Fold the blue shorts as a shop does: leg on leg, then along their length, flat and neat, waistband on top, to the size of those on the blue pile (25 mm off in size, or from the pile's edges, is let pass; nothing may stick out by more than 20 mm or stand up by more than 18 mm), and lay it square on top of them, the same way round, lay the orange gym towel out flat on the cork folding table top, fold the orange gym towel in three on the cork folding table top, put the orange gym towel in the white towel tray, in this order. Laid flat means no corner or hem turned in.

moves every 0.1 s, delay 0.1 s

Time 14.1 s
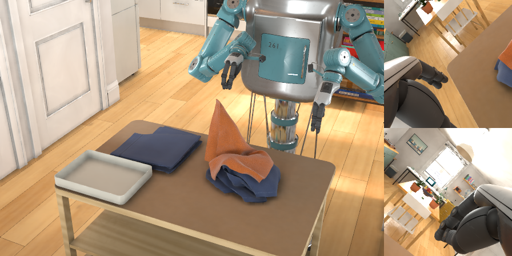C528 R533669656475582448465442426000t512548621i521542622m504551625e512687741 L609688623500600500542500591096t515512623i521394624m504394625e679676666

hold
Ri498482488
hold
hold
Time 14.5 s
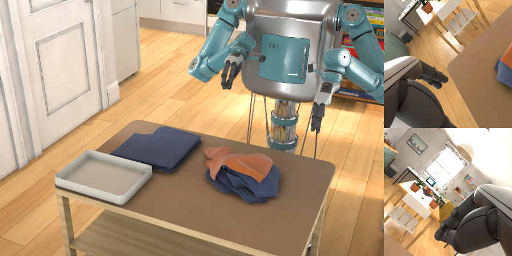C528 R534669656475582448465442426000t511548621i520542622m504551625e512687741 L609688623500600500542500591096t515512623i521394624m504394625e679676666

Rt508527485i499486492m501488493
Rt506520489i500491495m501490495
Rt505513494i501496498m501493497
Rt504506497i503499500m502496498
Rt503499500i503504502m500498499
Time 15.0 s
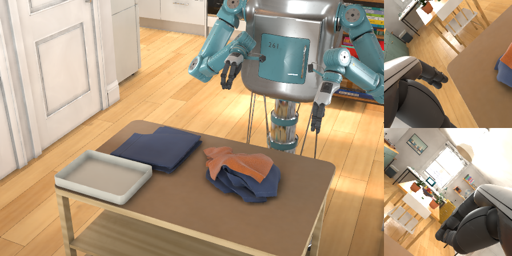C528 R534669656475582448465442426000t512548621i522543622m503552626e512687741 L609688623500600500542500591096t515512623i521394624m504394625e679676666

Rt501496501i500506503m500499500
Ri500505502
R500499500
R499495499499500500500t501499500
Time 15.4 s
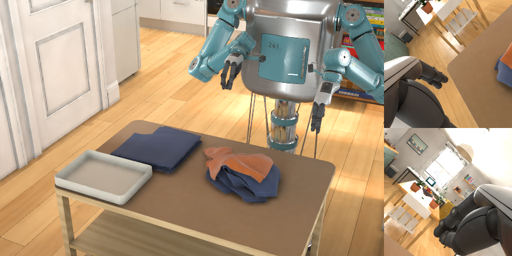C528 R534669656475582448465442426000t512545622i523547625m502552626e512687741 L609688623500600500542500591096t515512623i521394624m504394625e679676666

R499489497498500501500
R499484495497500501500i501503501
R498480494496500502500t501499500
R496476493495500502500
